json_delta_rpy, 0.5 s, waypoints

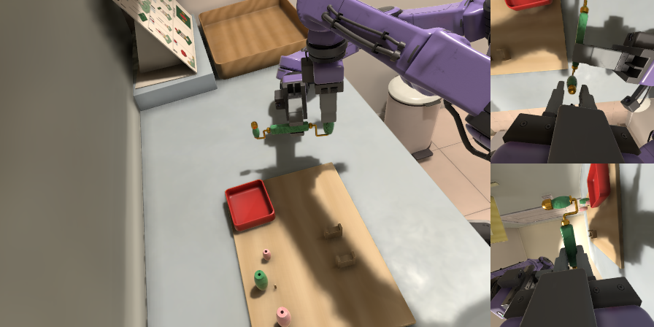R 540 52 109, -8 100 -2, 0 -2 -100, 19. L 475 49 146, 0 1 -100, 6 -100 -1, 31. Base. Camera 476 623 604, 23 -67 -71, -97 -15 -18

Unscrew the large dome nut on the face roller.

{"right": {"position": {"x": 0.1, "y": -0.2, "z": 0.0}, "grip": 0.00}, "left": {"position": {"x": -0.2, "y": 0.5, "z": -0.5}, "rotation": {"roll": -0.2, "pitch": -0.2, "yaw": 12.0}, "grip": 0.01}, "base": {"forward": 0.2, "left": 0.0, "turn_left": 0.0}}
